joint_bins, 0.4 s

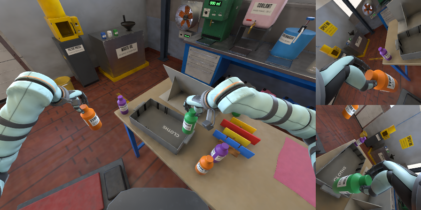R joints 53 57 -42 136 85 -105 67, 404 -142 1131, 16 -19 -97, 77 64 0, 22, tips 12 22 104, 18 58 105, 3 56 105. L joints 25 52 -1 129 92 -130 88, 424 307 1132, -1 0 -100, -100 -9 0, 22, tips 13 -22 104, 17 -58 105, 4 -57 104. Torso joints 371. Base. Head 0 45. Camera 93 -2 1503, 69 0 -73, 0 -100 0

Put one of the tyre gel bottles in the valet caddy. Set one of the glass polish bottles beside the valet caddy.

115 136 136 128 124 141 110 23 129 130 128 128 128 128 128 128 128 131 127 125 125 127 128 128 23 128 128 128 128 128 128 128 128 128 128 128 128 128 128 128
